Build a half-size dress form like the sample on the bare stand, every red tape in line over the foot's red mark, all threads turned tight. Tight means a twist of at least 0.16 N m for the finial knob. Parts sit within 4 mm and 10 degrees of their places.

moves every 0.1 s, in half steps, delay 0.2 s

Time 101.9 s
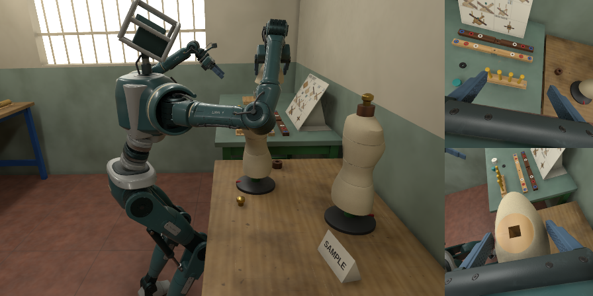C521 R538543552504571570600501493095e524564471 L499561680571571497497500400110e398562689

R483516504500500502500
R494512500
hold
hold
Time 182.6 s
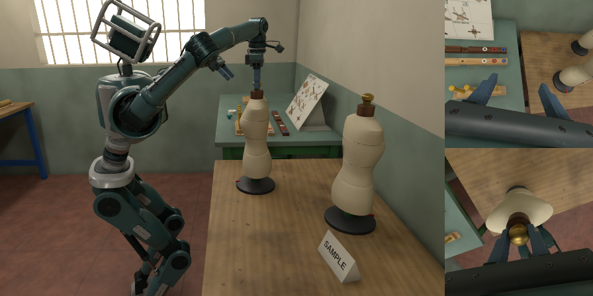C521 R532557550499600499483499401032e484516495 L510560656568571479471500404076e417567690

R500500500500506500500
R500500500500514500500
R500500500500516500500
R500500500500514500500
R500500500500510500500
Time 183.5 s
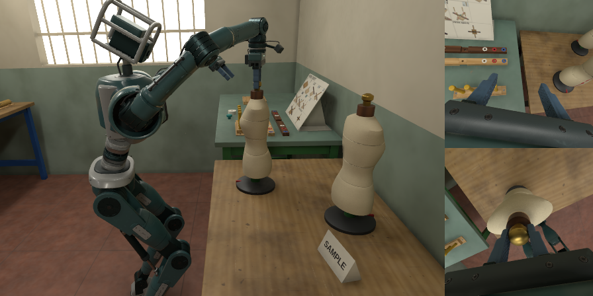C521 R532557550499600499473499404032e484515495 L510560656568571480471500404076e417567690

hold
hold
hold
hold
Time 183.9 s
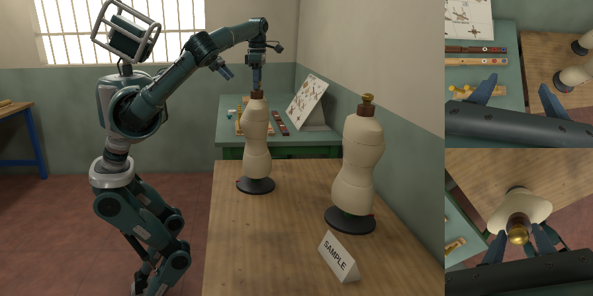C521 R532557550499600499471499404059e484515495 L510560656568571479471500404076e417567690

hold
hold
R500472500500500500520
R496444498502500498500
R484436484508500494500
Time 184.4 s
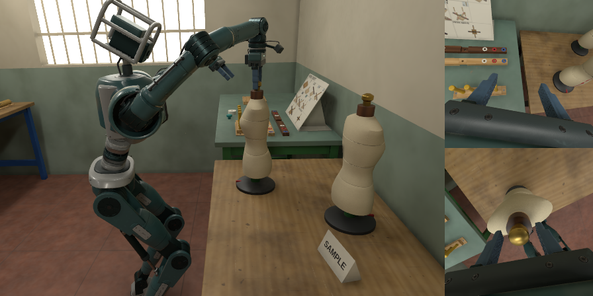C521 R532555550499600499471499404064e484515496 L510560656568571480471500404076e417567690

R472446464512500490500
R458464442520500484500
R446482430526500478500e439502356
R440490426530500476500e433520352
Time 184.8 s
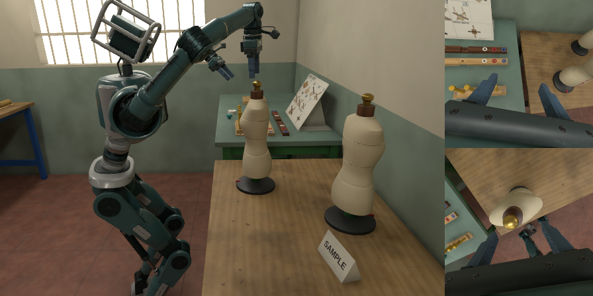C521 R526543543507599508471510405079e477511483 L510560656568571479471500404076e417567690

R440492430528498478500e443546366
R452494444522498484500e465558400
R468496460516500488500
R484498480
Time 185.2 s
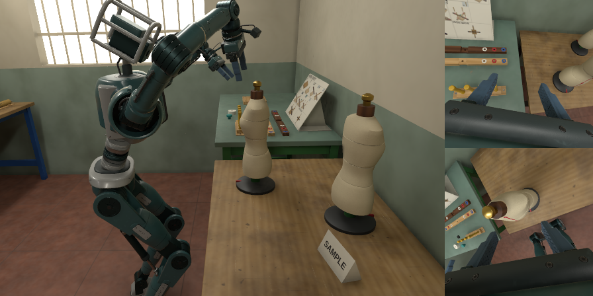C521 R513541528524593529475534409079e465520454 L509560656568571479471500404076e417567690

R494500494
hold
hold
R500500500
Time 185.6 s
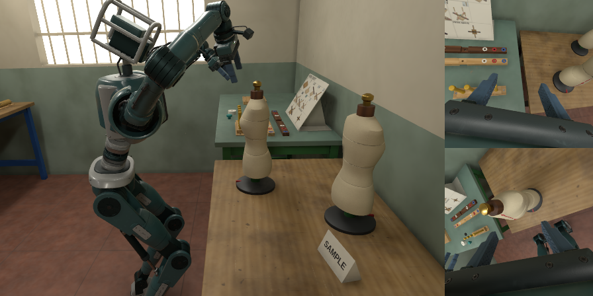C521 R511541526527591531476538411079e463523450 L510560656568571479471500404076e417567690

hold
hold
hold
hold
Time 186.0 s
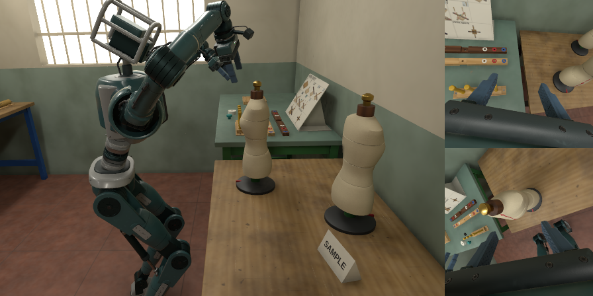C521 R511541526526591531476538410079e463523450 L510560656568571479471500404076e417567690

hold
hold
hold
hold
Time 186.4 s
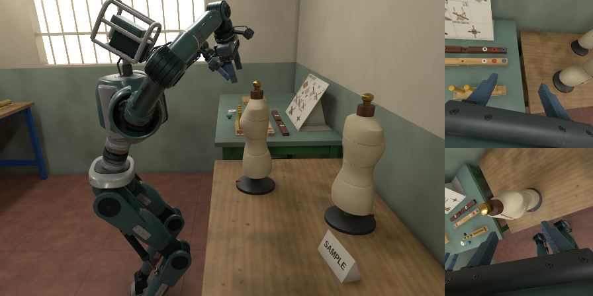C521 R511541526526591531476538410079e463523450 L510560656568571479471500404076e417567690

done
